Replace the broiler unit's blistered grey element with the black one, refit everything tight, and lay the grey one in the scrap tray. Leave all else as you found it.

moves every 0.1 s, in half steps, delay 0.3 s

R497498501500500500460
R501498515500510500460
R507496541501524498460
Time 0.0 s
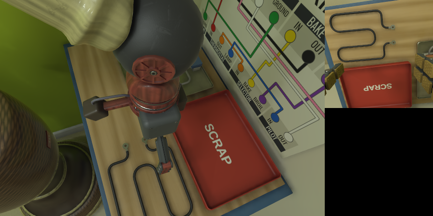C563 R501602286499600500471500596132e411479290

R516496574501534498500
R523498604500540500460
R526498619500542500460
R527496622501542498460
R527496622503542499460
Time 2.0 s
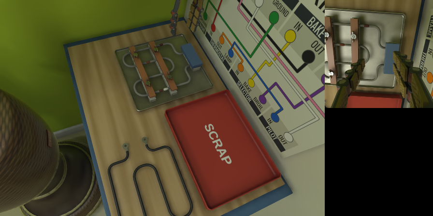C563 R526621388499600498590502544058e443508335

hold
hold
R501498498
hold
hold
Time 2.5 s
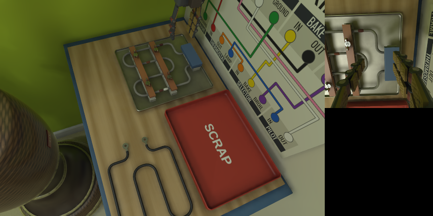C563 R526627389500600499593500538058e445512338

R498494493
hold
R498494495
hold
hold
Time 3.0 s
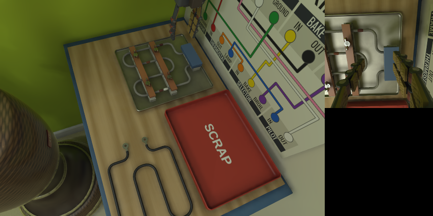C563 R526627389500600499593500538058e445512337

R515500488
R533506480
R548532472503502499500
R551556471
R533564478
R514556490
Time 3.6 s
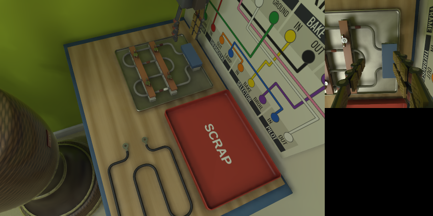C563 R530628387500600499593501538058e448514337

R501540498
R497526497498500499473
R497516497
R499512497
hold
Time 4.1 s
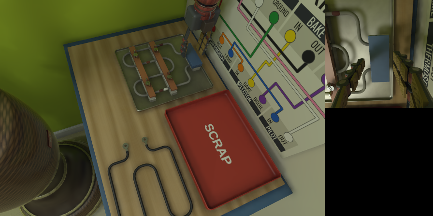C563 R538643383500600500593500537058e455524337

hold
hold
hold
hold
hold
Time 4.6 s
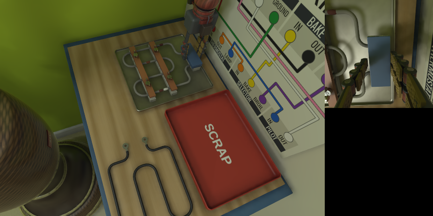C563 R538646383500600499593500537043e456526337

R493478495
R493464495
R495466496
hold
R501498498
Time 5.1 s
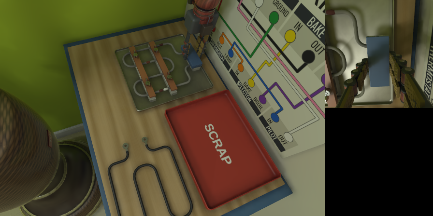C563 R538646383500600500593500537041e455525337

hold
hold
hold
R495494496
R495494496
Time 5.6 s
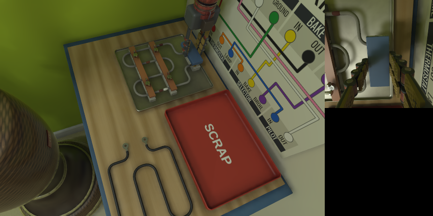C563 R538642383500600499593501537041e455524337

hold
hold
R499490497
R493482495
R470474483
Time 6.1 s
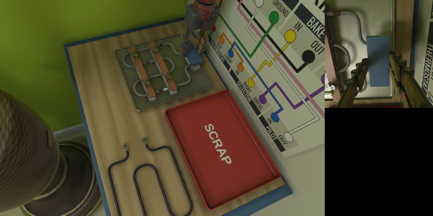C563 R537642383500600499593500537041e455524337

R444472467
R416478449
R397488438
R390496433
R389498435
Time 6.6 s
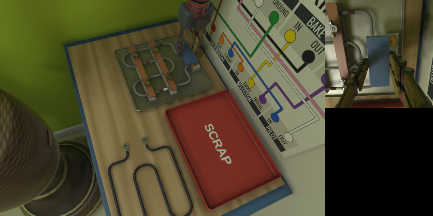C563 R529638378500600500593500537041e450516334

R389498435
R389498435
R390496433
R390500433
R391510436
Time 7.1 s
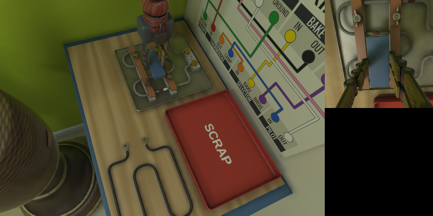C563 R499637361501600500593499537041e432498324

R398524441
R425540454
R455552471
R481550487
R493540495
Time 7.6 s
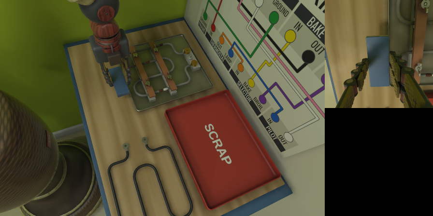C563 R471641345501600500593499537041e416488315

R498524499
R497516497503500499515
R497506497
R499502497
hold
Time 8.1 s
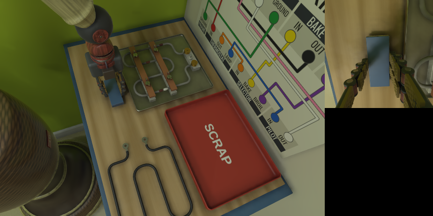C563 R467653343500600499593501537041e420493317

hold
hold
hold
hold
hold
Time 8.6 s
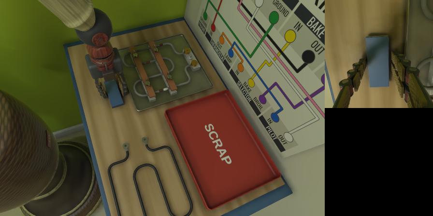C563 R467654343500600500593500537056e421494317

R499498497
hold
R501500498
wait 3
R499476497
R501452498500498500478
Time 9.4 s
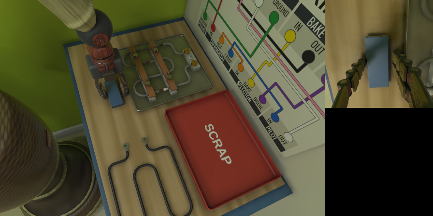C563 R468654343500600500593500537056e421494317

R518434504500496500500
R537434509500492500500
R578446519500490500500
R609464528500490500500
R626482534500490500500
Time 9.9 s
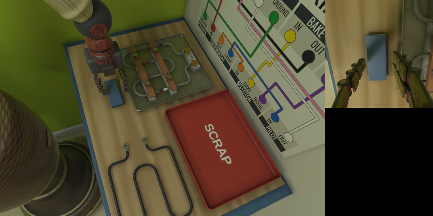C563 R470644344500600500592500539056e416489314

R626492534500490500500
R615496530498488499500
R601496525499490497500
R574500518501492496500
R545502510
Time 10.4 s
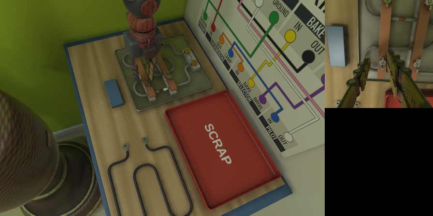C563 R497638351499600500588501547034e429495318

R518502504
R504498501
R501496498
hold
hold
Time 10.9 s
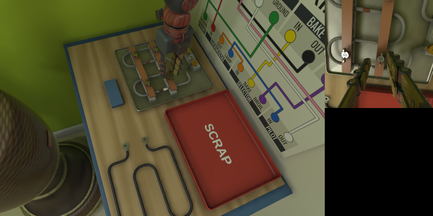C563 R515639356499600500585501552034e440503322

hold
R501508498
R503518499
R501524496
R499520496500498500473
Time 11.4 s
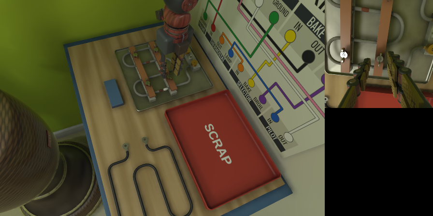C563 R516639356500600500585500552034e440503322

R497514497
R498506499
hold
R499498497500494500500
R497496497500452500500
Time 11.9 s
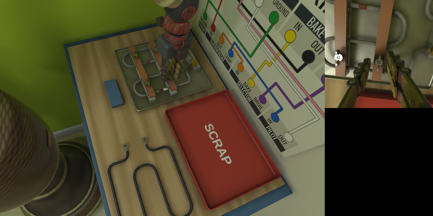C563 R516645356500600500585500553034e443506323

R497496497500408500500
R499496497500388500500
R499496497500384500500
R499496497500382500500
R499496497500382500500
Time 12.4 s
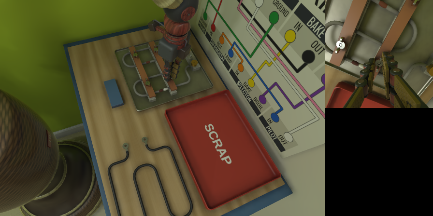C563 R516645356500600500544500590014e443507323

R499496497500384500500
R499496497500392500500
R499496497500432500500
R497496497500474500500
hold
